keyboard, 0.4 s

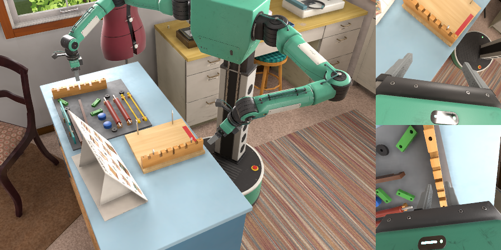R -609 1152 1755, -1 100 0, -36 0 93, 28. L 129 1030 1154, -43 85 31, 57 -1 82, 110. Base. Camera 1267, 0 65 76, 100 0 0

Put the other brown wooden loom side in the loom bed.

R> d1 f42
